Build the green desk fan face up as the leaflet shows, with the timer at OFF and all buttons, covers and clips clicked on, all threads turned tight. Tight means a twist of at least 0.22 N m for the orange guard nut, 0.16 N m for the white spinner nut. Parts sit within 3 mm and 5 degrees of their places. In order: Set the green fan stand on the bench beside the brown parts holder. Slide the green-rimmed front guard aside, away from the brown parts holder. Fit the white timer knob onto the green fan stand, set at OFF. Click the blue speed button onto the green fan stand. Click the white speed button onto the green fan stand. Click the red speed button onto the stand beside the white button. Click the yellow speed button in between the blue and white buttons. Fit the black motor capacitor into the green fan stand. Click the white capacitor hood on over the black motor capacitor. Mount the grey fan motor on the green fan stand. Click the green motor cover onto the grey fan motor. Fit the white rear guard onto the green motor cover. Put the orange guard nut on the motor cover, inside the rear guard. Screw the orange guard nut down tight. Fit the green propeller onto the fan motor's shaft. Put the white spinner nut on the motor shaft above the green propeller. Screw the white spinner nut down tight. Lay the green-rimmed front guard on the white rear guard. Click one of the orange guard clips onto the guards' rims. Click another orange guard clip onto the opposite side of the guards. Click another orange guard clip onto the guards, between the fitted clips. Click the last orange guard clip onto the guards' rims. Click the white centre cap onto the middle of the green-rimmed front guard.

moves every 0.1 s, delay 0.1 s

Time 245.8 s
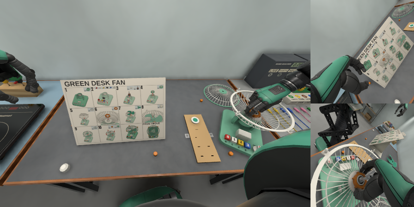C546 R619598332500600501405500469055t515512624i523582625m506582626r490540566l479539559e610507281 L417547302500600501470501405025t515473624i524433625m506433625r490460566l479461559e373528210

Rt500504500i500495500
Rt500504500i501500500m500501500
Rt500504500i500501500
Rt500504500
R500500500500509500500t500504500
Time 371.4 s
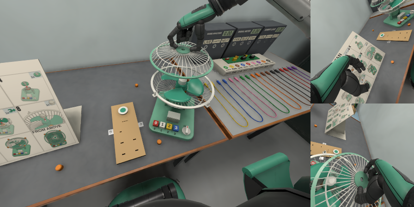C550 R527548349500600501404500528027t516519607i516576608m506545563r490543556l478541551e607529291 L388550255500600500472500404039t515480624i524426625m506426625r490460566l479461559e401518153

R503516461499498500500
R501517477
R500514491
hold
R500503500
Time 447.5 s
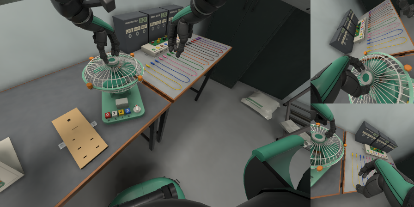C550 R519546348500600500470500595025t515527625i524567625m506567625r490540566l479539560e604516292 L460554351500600497475497403047t515484624i523423625m506422625r490460562l478461556e399519264

L504500517r500500502
L504501517r500500502l500500502
L503503510r500500502
L501505503e502497501
L499507500e499500500
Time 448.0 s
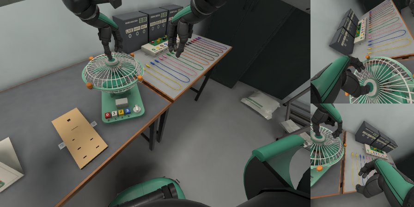C550 R519546347500600500470500595025t515527625i524567625m506567625r490540566l479539560e604516292 L461555358499600497475497403047t515485624i523422625m506422625r490460565l478461559e405519268

R500499499 L498508500e498502499
L498512500e497505499
L498515500
L497519500
L497522501t500500501
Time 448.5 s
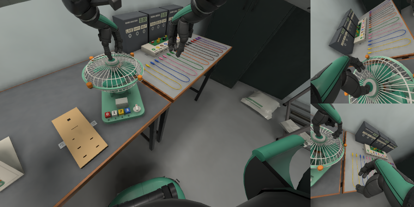C550 R519545347500600500470500595025t515527625i524567625m506567625r490540566l479539560e603516293 L461555359499600497475497403047t515484624i523422625m506422625r490460566l478461559e405518269

L497522501
L497521501
L499513501
L500505502
L500499502
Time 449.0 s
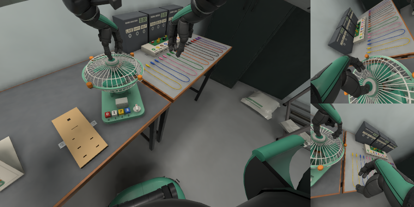C550 R519545347500600500470500595025t515527625i524567625m506567625r490540566l479539560e604516292 L461555358499600495475495403046t514484624i523422625m506422625r490460566l478461559e406518269

L499495499t501501501
L498494492
L496495485
L496498482
L496500483t500500499
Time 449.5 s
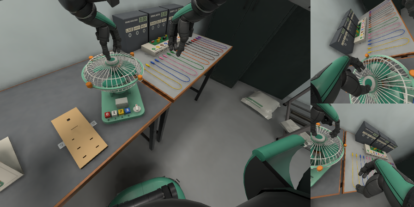C550 R519545347500600500470500595025t515527625i524567625m506567625r490540566l479539560e604516292 L460553353499600497475497403047t515485625i523422625m506422625r490460566l478461559e402518266

L497507490
L499512496
L500510499
hold
hold
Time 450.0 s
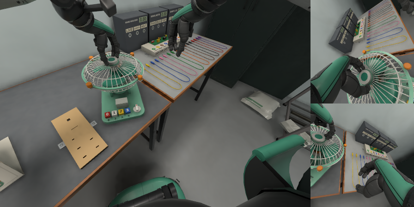C550 R519545347500600500470500595025t515527625i524567625m506567625r490540566l479539560e604516292 L459556350499600497475497403047t515485624i523422625m506422625r490460566l478461559e399519264

hold
hold
hold
L501501500
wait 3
Lt500495500i500505500m500505500
hold
Li500505500m500505500
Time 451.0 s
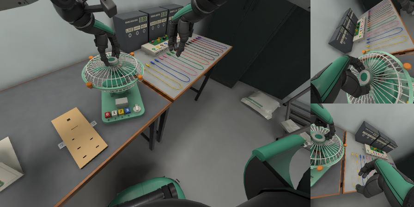C550 R519545347500600500470500595025t515527625i524567625m506567625r490540566l479539560e604516292 L460557350499600497475497403045t515484624i523423625m506423625r490460566l478461559e399519264

Lt500501500i500502500m500501500
Lt500498500i500501500r500500499l501500499
Lr500500498l501499498
Lt500496500m500501500
L500499500i500501500r500500498
L500498500m500502500l500500499
L500496500i500502500e500496499
Re501497498 L500496500e500494498
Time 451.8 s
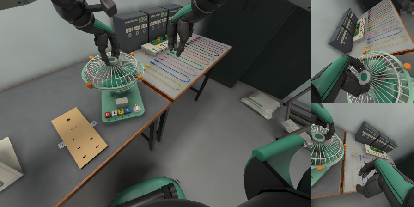C550 R519545347500600500470500595025t515527625i524567625m506567625r490540566l479539560e604516292 L460556350499600497475497403039t515481625i524426626m506427626r490460563l479460557e399519264

Le500497499
hold
Lt500496499i500503499m500503499
hold
Lt500499500i500501500m500501500
L500499499t500500501i500499500m500499500
Lt500501500i500498500m500498500
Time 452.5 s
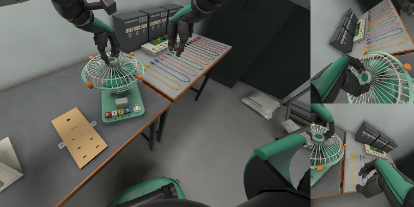C550 R519545347500600500470500595025t515527625i524567625m506567625r490540566l479539560e604515292 L460556351499600497475497403037t515480624i524428625m506428625r490460563l479461557e399518264

Lt500502500i500498500m500498500
Lt500503500i500497500m500497500
Lt500504500i500496500m500495500r500500501l500500501
Lt500502500m500497500r500500502l500500502
hold
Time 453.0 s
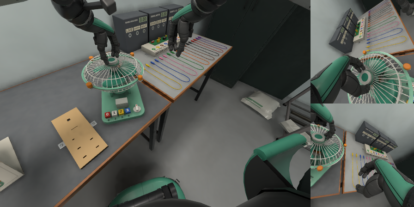C550 R519545347500600500470500595025t515527625i524567625m506567625r490540566l479539560e604515292 L460555350499600497475497403047t515484625i524422625m506422626r490460564l478461558e399518264

Lr500500502
Ll501500501
L500497500
L500491500
L500481500t500505500i500495500m500495500
L500469500t500506500i500494500m500493500
L500459500501500500500
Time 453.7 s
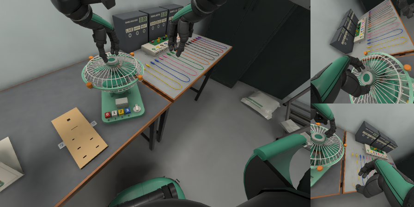C550 R519545347500600500470500595025t515527625i524567625m506567625r490540566l479539560e604515292 L460550350499600497475497403052t515487625i524419625m506419626r490460566l479461559e400516264

L500453499m500498500
Re500500500 L500452499501500499500e509479499
L501451500501500499500e511477499
L500455500
L501462499501500500500
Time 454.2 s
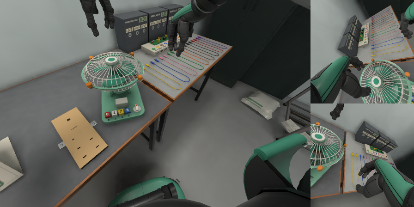C550 R519545347500600500470500595025t515527625i524567625m506567625r490540566l479539560e604515292 L460529351500600499475499403059t515490625i524416625m506416626r490460566l479461559e404507264

L500476499
L500489500
hold
hold
hold
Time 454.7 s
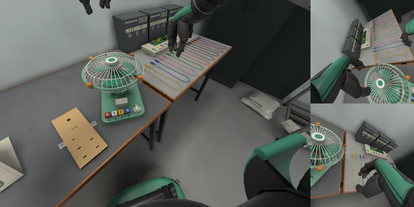C550 R519545347500600500470500595025t515527625i524567625m506567625r490540566l479539560e604515292 L460518351500600500475500403059t515490625i524416625m506416626r490460566l479461559e407503264

hold
hold
hold
hold
hold
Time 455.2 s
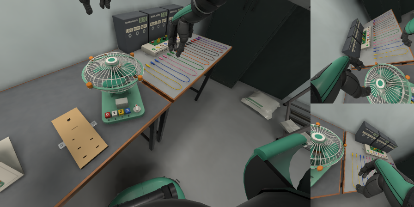C550 R519545347500600500470500595025t515527625i524567625m506567625r490540566l479539560e604515292 L460518351500600500475500403059t515490625i524416625m506416626r490460566l479461559e407503264

hold
hold
hold
hold
hold
